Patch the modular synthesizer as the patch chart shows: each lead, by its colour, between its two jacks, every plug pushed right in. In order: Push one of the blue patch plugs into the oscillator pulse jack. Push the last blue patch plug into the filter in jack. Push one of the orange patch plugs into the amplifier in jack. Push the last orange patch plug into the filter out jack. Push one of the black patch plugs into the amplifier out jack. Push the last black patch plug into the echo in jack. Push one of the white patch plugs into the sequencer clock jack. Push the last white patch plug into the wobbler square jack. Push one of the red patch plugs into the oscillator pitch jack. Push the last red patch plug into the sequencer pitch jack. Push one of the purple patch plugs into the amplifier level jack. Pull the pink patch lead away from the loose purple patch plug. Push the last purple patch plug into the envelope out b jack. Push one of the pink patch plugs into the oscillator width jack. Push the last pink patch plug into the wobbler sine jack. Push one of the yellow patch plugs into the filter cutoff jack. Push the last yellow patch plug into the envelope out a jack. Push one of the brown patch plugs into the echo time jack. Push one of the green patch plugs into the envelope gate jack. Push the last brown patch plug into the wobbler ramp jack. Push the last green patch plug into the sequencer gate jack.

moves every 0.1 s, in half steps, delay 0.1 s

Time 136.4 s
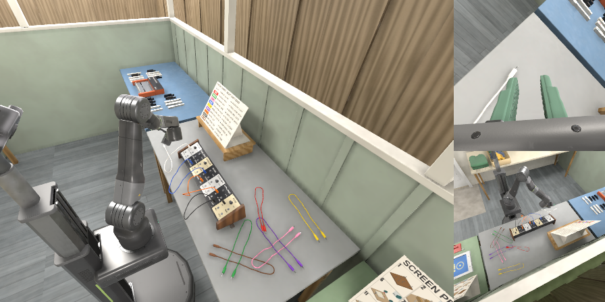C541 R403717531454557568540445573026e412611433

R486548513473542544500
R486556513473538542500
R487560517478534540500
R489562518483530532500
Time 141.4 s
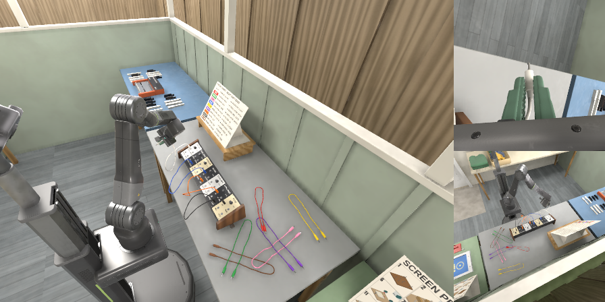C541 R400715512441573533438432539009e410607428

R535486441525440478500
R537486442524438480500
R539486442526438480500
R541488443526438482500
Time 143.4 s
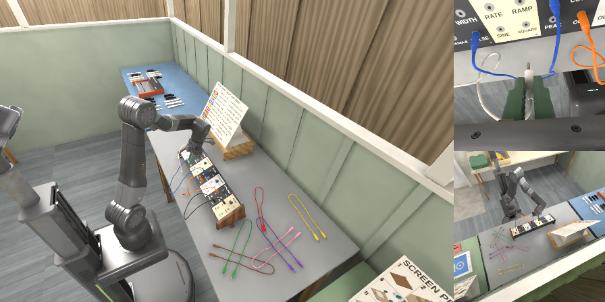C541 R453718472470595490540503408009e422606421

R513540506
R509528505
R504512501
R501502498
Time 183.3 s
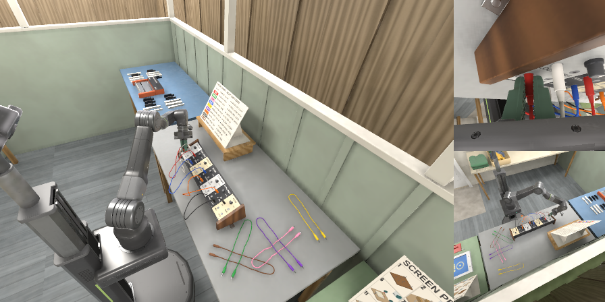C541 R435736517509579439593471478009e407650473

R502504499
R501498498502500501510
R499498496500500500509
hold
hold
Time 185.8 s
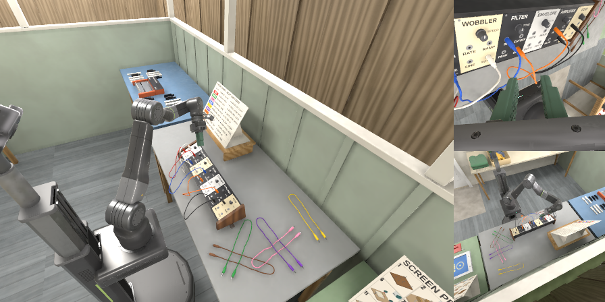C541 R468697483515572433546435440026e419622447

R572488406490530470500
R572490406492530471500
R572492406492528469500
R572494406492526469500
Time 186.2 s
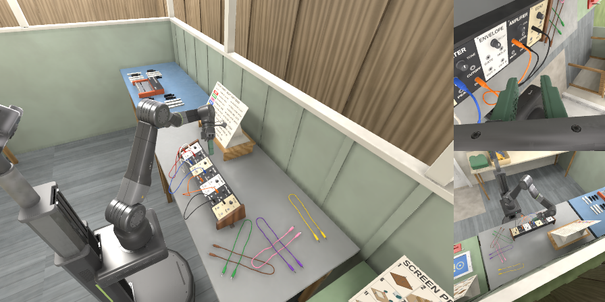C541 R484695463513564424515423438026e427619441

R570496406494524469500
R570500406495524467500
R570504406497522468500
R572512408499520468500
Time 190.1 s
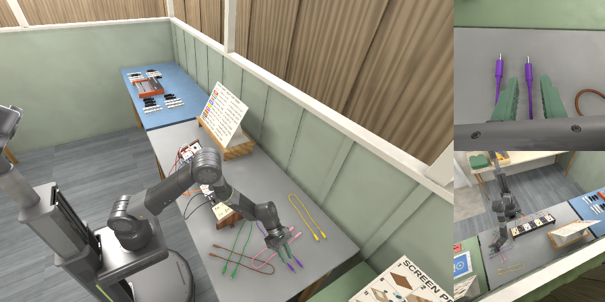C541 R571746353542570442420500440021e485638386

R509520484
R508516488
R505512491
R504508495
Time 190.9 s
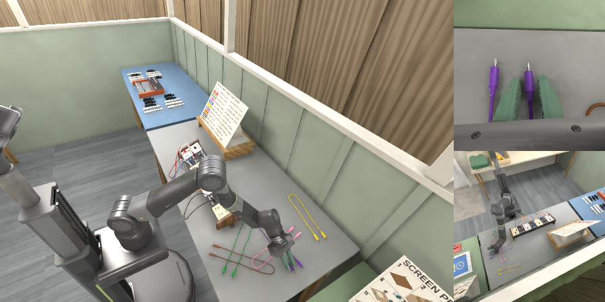C541 R575752349543570443420500440021e489644383

hold
hold
hold
hold
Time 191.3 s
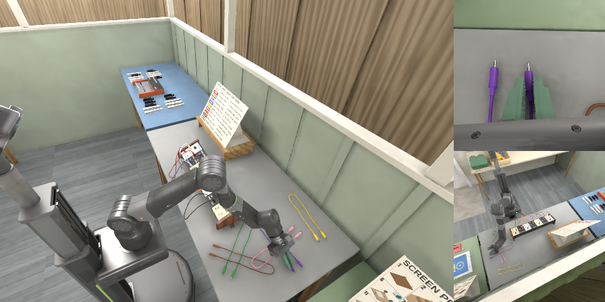C541 R575752348543570443420500440009e489644383

hold
R498484499
R499466502
R505452518502498501500
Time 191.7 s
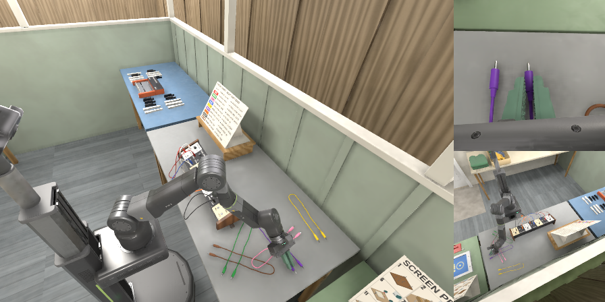C541 R575750348543570443420500440009e488643383

R516446540504494499500
R530442563507490496500
R538442579512486495500
R544442595514484494500
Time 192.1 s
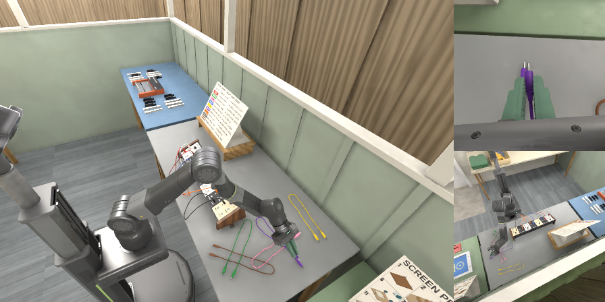C541 R580738359547572448423505436009e484638387

R548444603516482494500
R546448609517480492500
R541450611515480492500
R534450614515480492500
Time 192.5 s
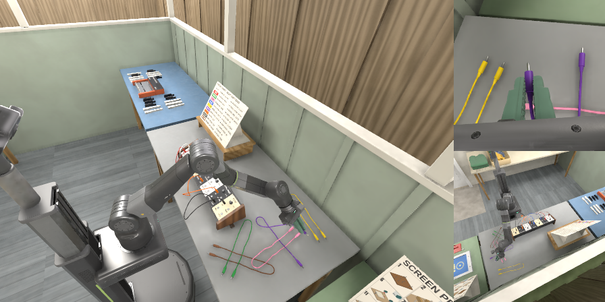C541 R592726384558574466435517426009e480635398

R524450615515480492500
R509450617514480494500
R498450618513482497500
R486448617515482500500
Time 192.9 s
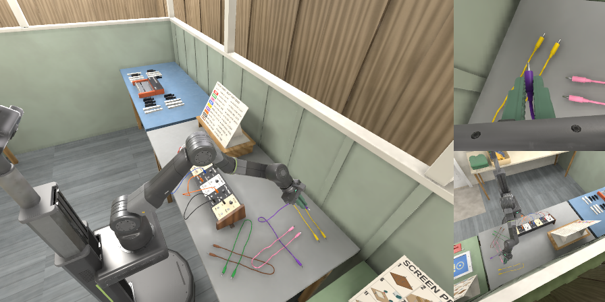C541 R595716407565574481446527421009e477633404

R476450614514482502500
R467450611514482502500
R464450612514482502500
R460450611514482502500
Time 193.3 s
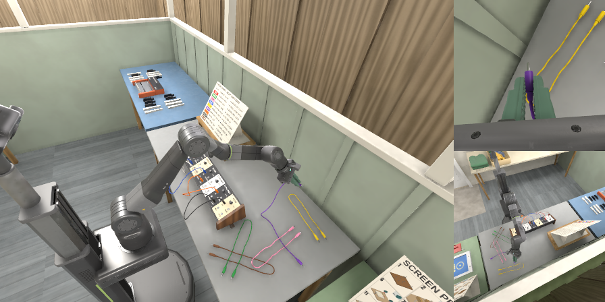C541 R590706432565576498457535417009e470628411

R458452611512482501500
R458452611514480502500
R459452609514480502500
R457452606515480500500
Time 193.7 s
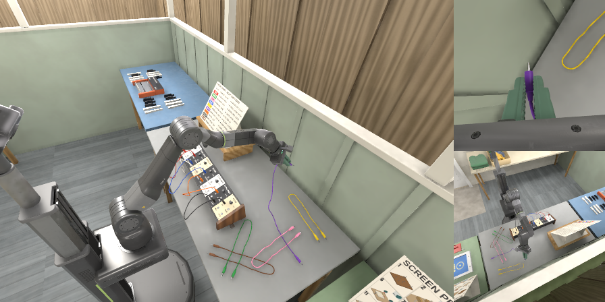C541 R582695457564576515468543416009e462624416

R456456604515480498500
R458458596515480498500
R458464590513482499500
R456472583510482501500
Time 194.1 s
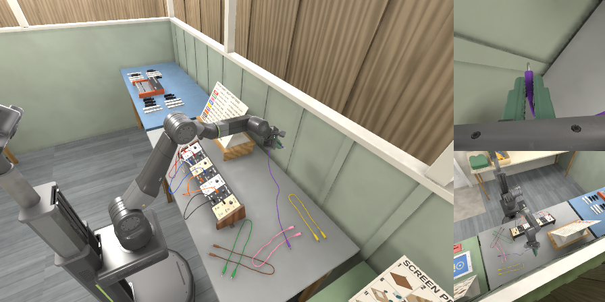C541 R573686479561573532481552417009e456622421

R454478574510484503500
R454484566510484503500
R452488559507484504500
R446496551504486507500
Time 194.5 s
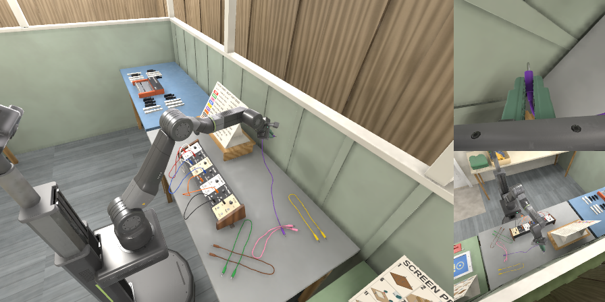C541 R563682496555571544490558419009e452621424

R438502543503486511500
R428510527500484515500
R422518511495482517500
R419524485490484522500
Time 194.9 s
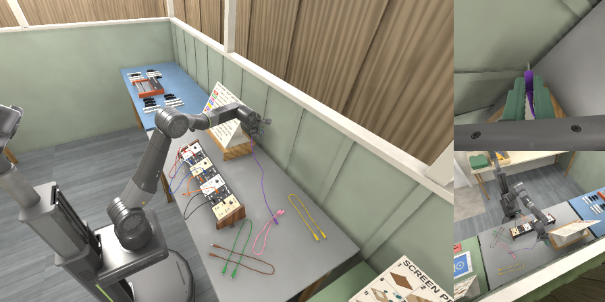C541 R549684504543575550494557418009e448619426

R420526461487486525500
R424526437484486527500
R431526422482486528500
R434526409482486528500
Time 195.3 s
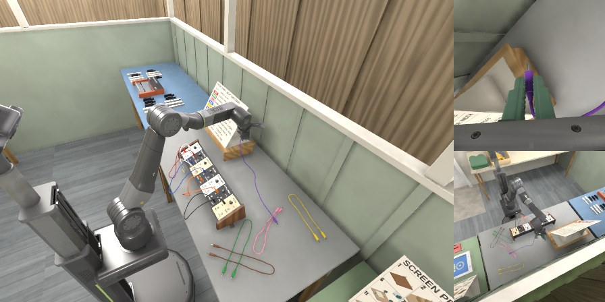C541 R532690495523586545494548412009e443614421

R435524400482488528500
R437520393484488529500
R436520388484488529500
R436518386486488527500
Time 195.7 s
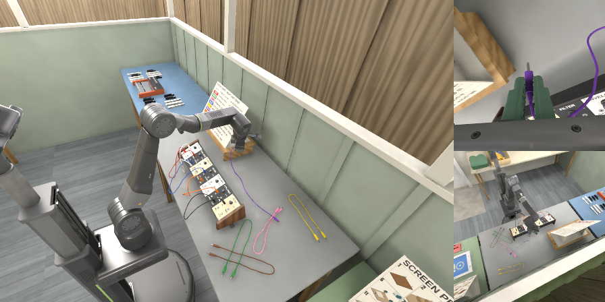C541 R518695474500593536494536407009e440609413

R435516384488488528500
R435512384489486530500
R435512386489486530500
R434516388490488528500
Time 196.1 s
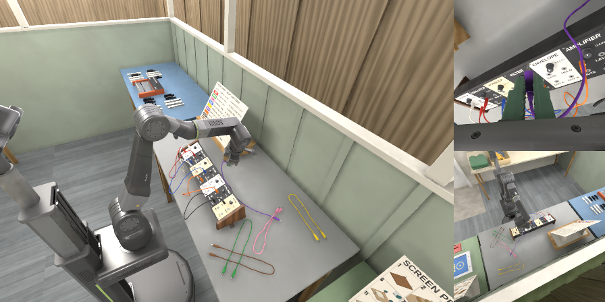C541 R503698450478594527497527404009e437605404

R435522390490490526500
R447538400492492521500
R462558414491494516500
R484570446493496510500
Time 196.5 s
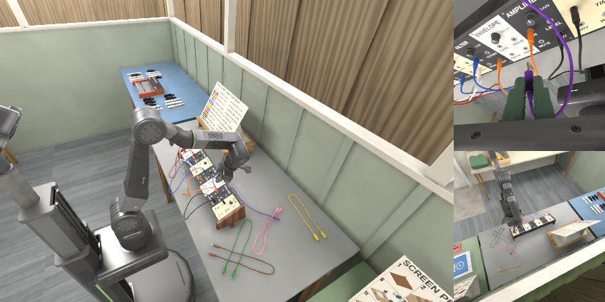C541 R491705428460589520500522402009e436604397

R505572476
R513562497498498501500
R514550508
R512538508
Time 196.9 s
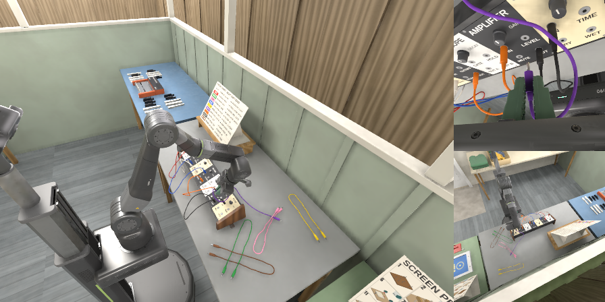C541 R492720423456588517501519402009e446608399

R507526504
R504514501
hold
hold
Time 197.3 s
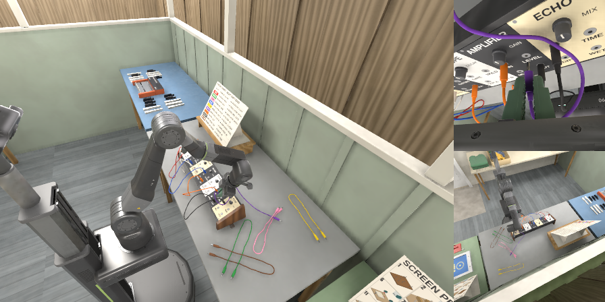C541 R494725424456588517501519402009e451611402

hold
hold
hold
hold
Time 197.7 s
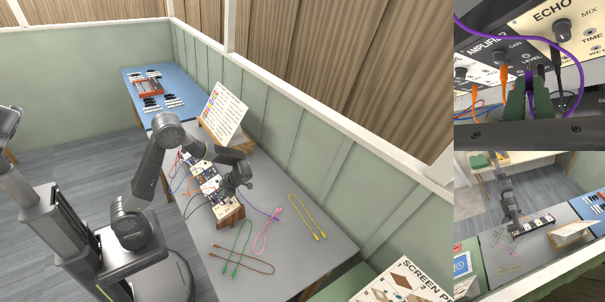C541 R494725424456588517501519402009e451611402

hold
hold
hold
R497502503
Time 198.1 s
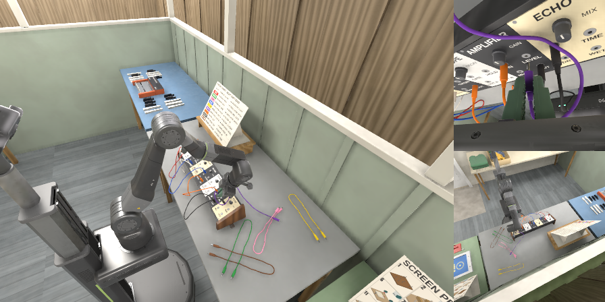C541 R494725424456588517501519402009e451611402

R497506503
R499508504
R501510502
R502510501
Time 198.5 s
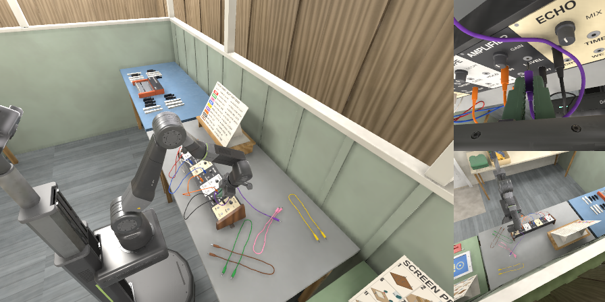C541 R494727425456588517501519402009e451612402

R502508501
R502508501
R501510502
R501512502
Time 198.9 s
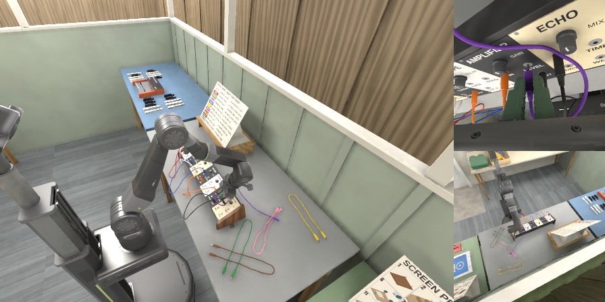C541 R495729425456588517501519402009e453613403

R503512503
R503512503
R503516503
R503518503
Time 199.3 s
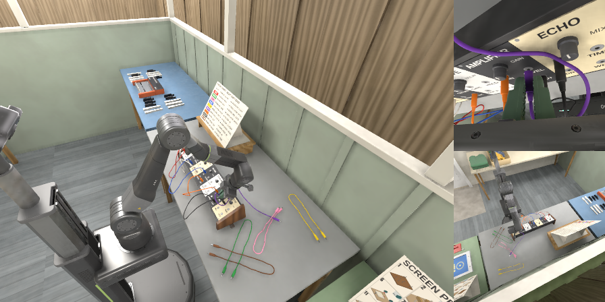C541 R495730426456588517501519402009e455614404

hold
R502510501
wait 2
R500504500
R498500499499502496510
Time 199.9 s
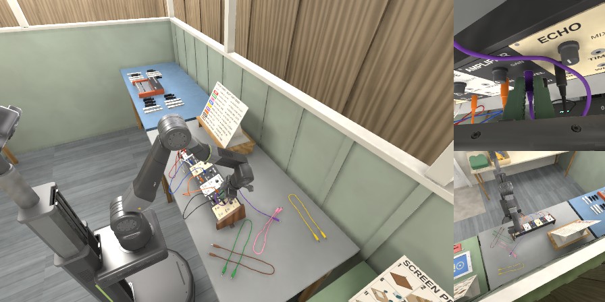C541 R495731426455588517501519402009e456615404

R498498499499500496509
hold
R498498499500500500500
R499496498
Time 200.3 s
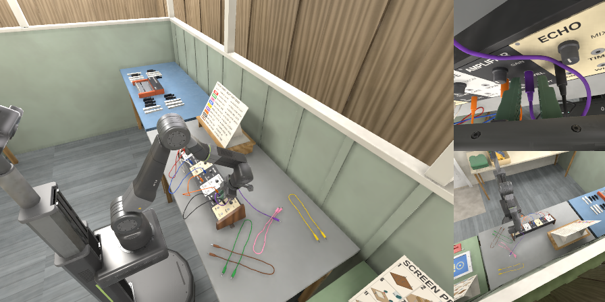C541 R496731426457589517501519402019e455614404

R505484497
R510468494
R515448490
R516432486
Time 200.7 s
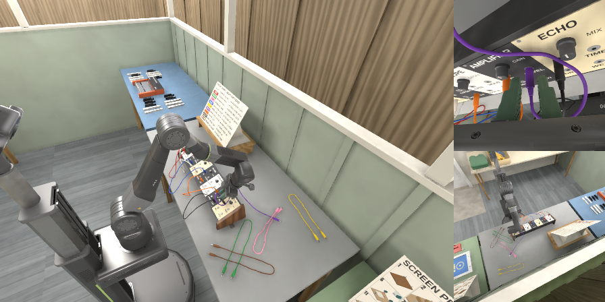C541 R497726425457588517501519402018e453613402

R511412482498506499500
R505402481498516501508
R508416486493536504500
R517440492486556506500
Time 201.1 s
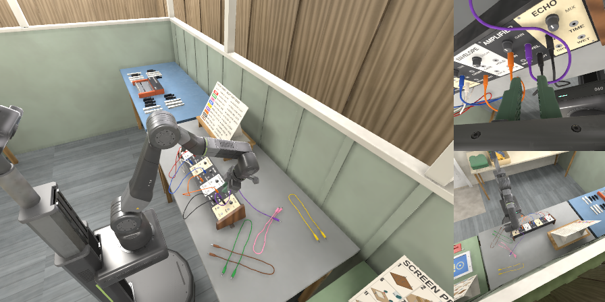C541 R500709422458589518495518402018e446608398

R521460498485566508500
R521474498485568510500
R523482498487566511500
R525488501486566513500
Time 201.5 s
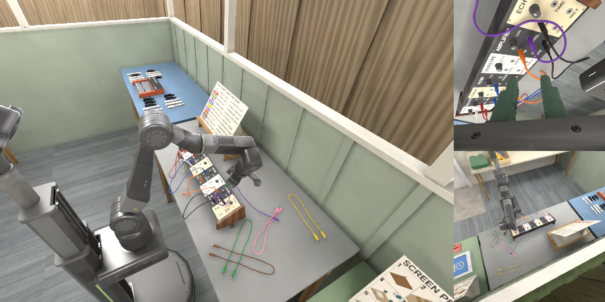C541 R505699421464589528445504417026e443606393

R527494501486568513500
R529498502488568513500
R527500501490566514500
R529504502489566516500
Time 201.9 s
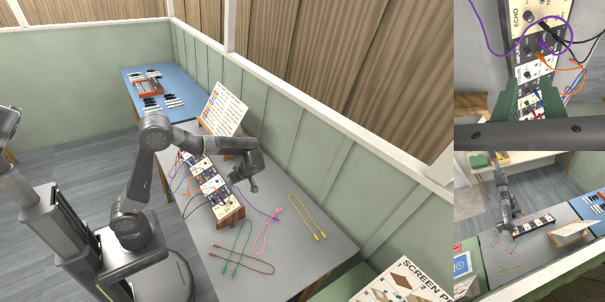C541 R512698421472589536411490455026e444606392

R529506500489566518500
R531510500489566518500
R531512500491566516500
R529514500493566517500
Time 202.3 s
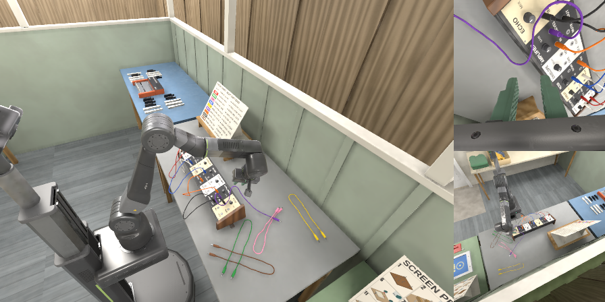C541 R518700421479589541403477498026e446607391

R529514500493566519500
R529514500492566521500
R530516498494566521500
R528518496494566521500
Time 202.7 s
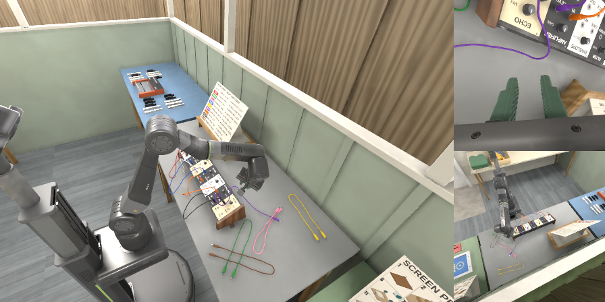C541 R525703421487589544418465546026e449608391

R526518497496566522500
R526520497496566520500
R528520496496566520500
R528520496498566522500
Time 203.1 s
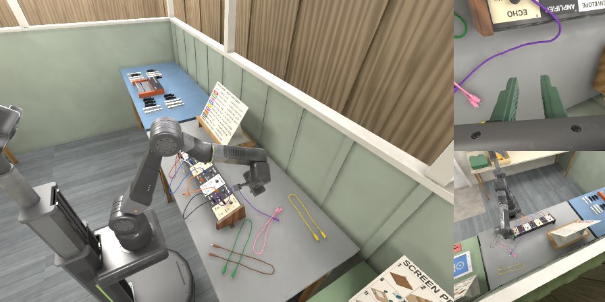C541 R532708420497589546464457582026e453611391

R526520495500566523500
R526520495500566521500
R526522495500566521500
R526522495502566521500
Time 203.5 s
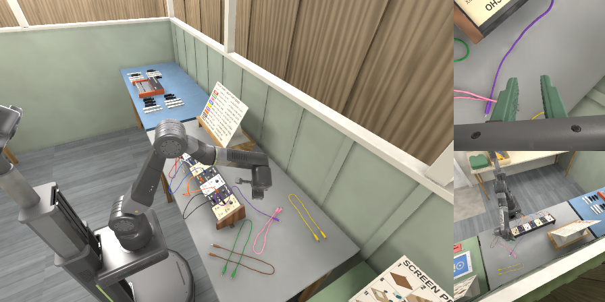C541 R538712419503589545509455589026e455612391

R526520495503566519500
R525522492505566520500
R524522494505566520500
R525522492505566520500
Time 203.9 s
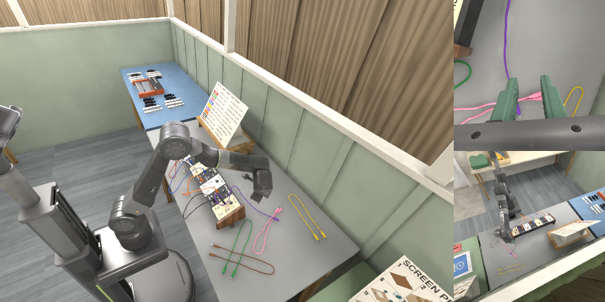C541 R545718418512589543563459566026e460615392

R524522494507566521500
R525524492509566519500
R525524492509566519500
R525524492511566520500
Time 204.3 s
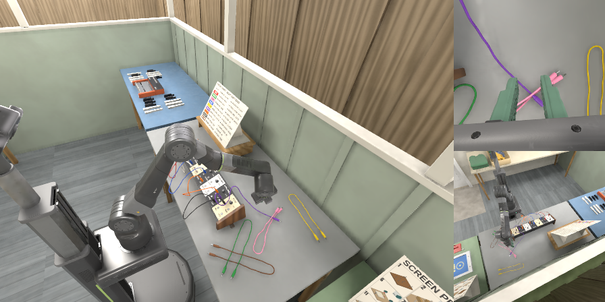C541 R551723417518590541590468531026e462617392

R524526494512566518500
R524526494512566516500
R522528496514564516500
R522530496514562516500
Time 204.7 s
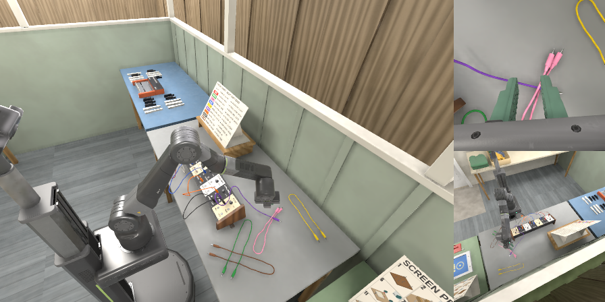C541 R557729415525589537596481480026e467620393

R522530496515556515500
R519532499513550512500
R516536500510540509500
R513538504507528506500
